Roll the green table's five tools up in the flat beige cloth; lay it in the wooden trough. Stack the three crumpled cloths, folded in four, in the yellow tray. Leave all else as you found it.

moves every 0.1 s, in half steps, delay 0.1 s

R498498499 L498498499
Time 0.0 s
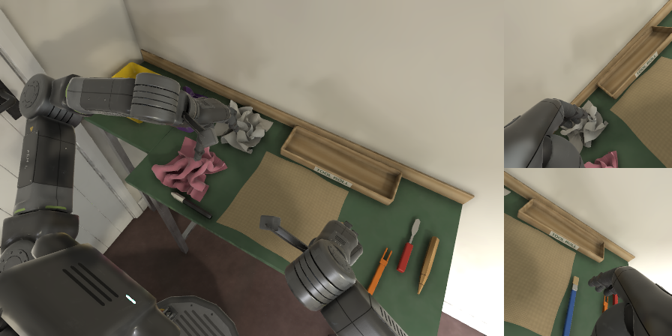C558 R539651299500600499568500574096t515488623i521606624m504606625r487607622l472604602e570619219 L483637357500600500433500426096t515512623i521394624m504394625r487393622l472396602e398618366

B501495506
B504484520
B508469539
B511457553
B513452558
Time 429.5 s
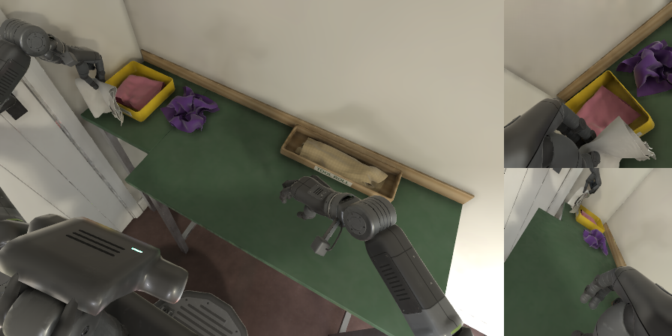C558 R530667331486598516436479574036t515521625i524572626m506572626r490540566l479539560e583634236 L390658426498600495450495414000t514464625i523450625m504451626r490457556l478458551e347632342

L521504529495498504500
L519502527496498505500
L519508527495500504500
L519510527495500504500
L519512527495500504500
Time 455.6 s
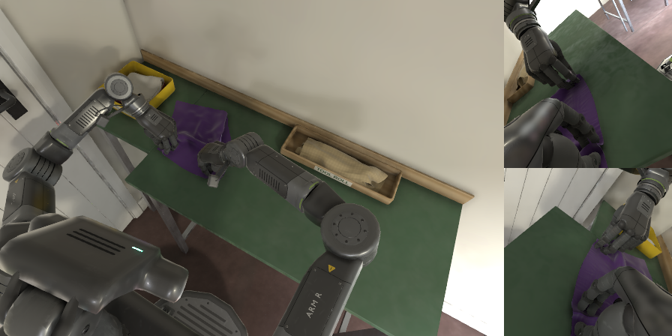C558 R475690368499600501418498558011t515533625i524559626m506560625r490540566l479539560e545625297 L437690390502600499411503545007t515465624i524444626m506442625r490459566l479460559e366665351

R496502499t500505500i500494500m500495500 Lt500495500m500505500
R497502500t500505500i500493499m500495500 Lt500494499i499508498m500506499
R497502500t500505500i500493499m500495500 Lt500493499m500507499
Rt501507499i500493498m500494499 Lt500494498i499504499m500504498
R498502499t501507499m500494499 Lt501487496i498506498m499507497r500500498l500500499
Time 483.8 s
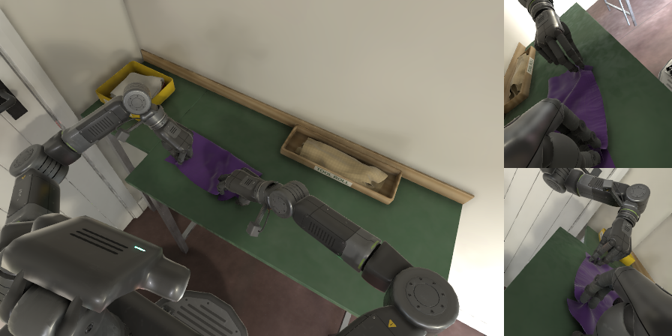C558 R490688349477596517423471557038t515519625i524572626m507572625r490540566l478539559e572630271 L451689379498600501409498541000t514464626i523450626m504452626r490458556l478458551e369664353

R511478509484500478500t500502500e471442528 L501480506498498496500
R512476507484500475500e469442527 L502478504499498494500
R512476507484500475500 L502478504499498494500
R511480506484500478500 L502480504498498496500
R510482507486500482500 L504482505498498496500
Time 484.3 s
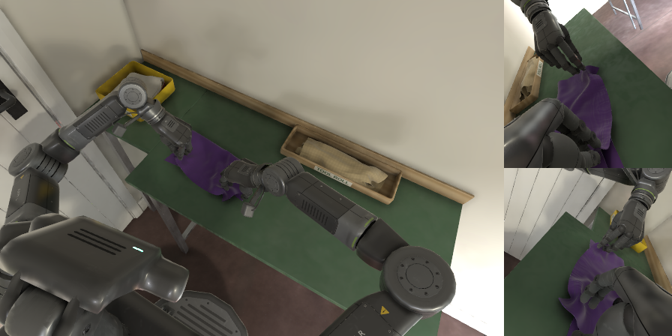C558 R493684350495600504420493559036t515521625i524572626m507572625r490540566l478539559e566620277 L451685380502600500408502539000t514464626i523450626m504452626r490457556l478458551e369663353

R508486503490500487500 L503488502
R504492501493500492500 L501492498
L501494498500498500500
hold
hold
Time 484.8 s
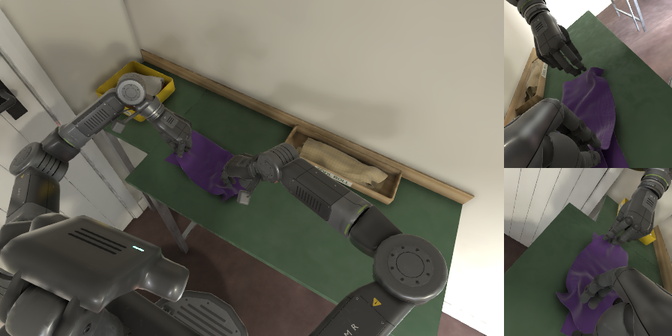C558 R495682351503600498419504559036t515521625i524572626m507572625r490540566l478539559e562616280 L451683381503600499407503538000t514464626i523450626m504452626r490457556l478458551e370663354

hold
R495498496503502502500t500501500i500499500m500499500 L501498496
R491498496507504508500t500506499i499497499m500497499r500500499 L502498494500502500500
R484498495511504511500t500503500i500497500m500498500r500499500 L502500494
R478500496512506514500t500504500i500498500m500498500r500500499 L505500494
R474500495513506515500t501508498i500495499m500496499r500500498l501501498 L505502494
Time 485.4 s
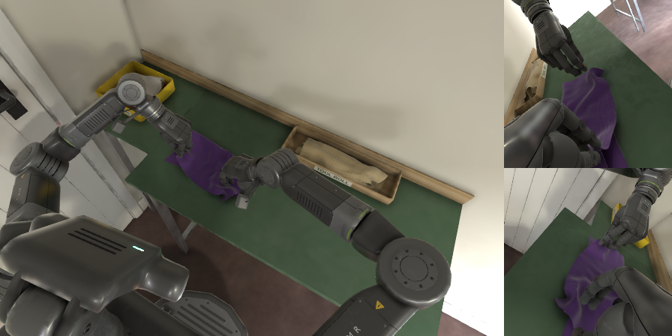C558 R492682351496600504421495561030t515525624i524570625m507570625r490540566l478539559e563616279 L452683381503600499408504539000t514464626i523450626m504452626r490457556l478458551e370663354

R475500493512506517500t500501500i500499500m500499500r500501500l501500500e505500494 L505502494500502500500
R475500493514506518500t500499500m500499500r500500501l500500501e503494492 L505502494
R476502495515508517500e501494496 L505500494
R476506495517508518500 L506500492
R478512493517506518500e503508500 L507504490
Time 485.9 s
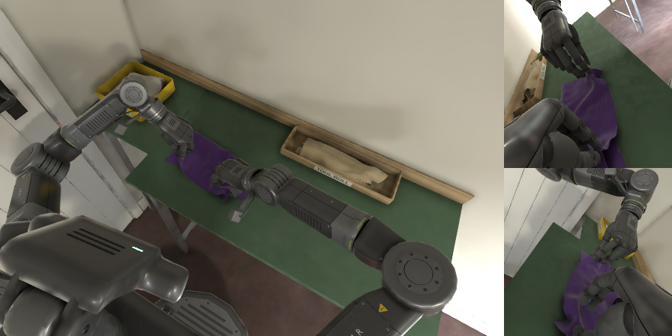C558 R485683351482597516427476564027t515526624i524568625m507568625r490540566l478539560e564615277 L453684380503600498408504539000t514464626i523450626m504452626r490457556l478458551e370664354

R480516493515504517500e515542497 L507502490
R488520493513504515500e531584489 L507502490
R495522496510504510500e529584489 L509502489
R501520498e514556495 L509502489
R498514499 L505500494
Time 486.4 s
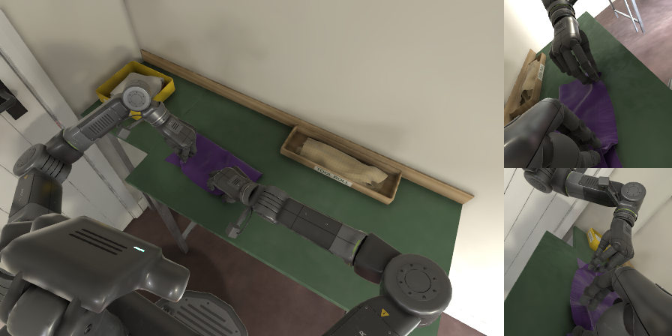C558 R482687351473593526432463564027t515526624i524568625m507568625r490540566l478539560e569627275 L455685378503600498408503539000t514464626i523450626m504452626r490457556l478458551e371664354

R498510499500500500500 L501500496
L501498496
hold
Rt500498501
L501498498
Rt500497501
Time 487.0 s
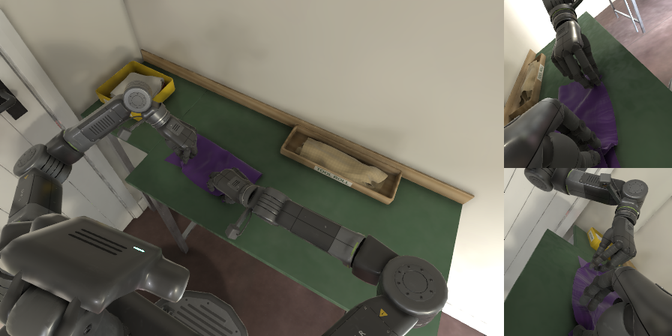C558 R481689351473593526433463564026t515527624i524568625m507568625r490540566l478539560e569631275 L455685377503600498408504539000t514464626i523450626m504452626r490457556l478458551e371664354

R501502496
R503502492
R507502488498500499500t500496500
R512502484497500498500
R513502483496500495500t500495501
R513502483496502495500t500495501
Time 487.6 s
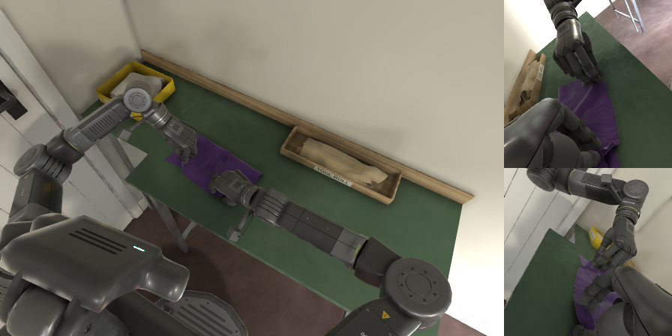C558 R483689349474593525432464564026t515527624i524568625m507568625r490540566l478539560e570630274 L455685377503600498408504539000t514464626i523450626m504452626r490457556l478458551e371665354

R513502483495502494500t500495501
R512504484490502493500t500494501
R514504485489502489500
R513504487487504487500t500493501
R511504489487504487500
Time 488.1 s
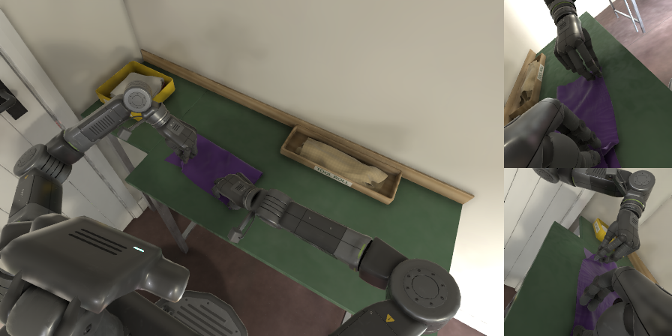C558 R486689345482597518431475568027t515526624i524568625m507568625r490540566l478539560e570624273 L455685377503600498408504539000t514464626i523450626m504452626r490457556l478458551e371665354

R507504490487504487500
R505504494487504487500
R502506497487504487500
R500504500487504487500t499494501
R498504499489504489500
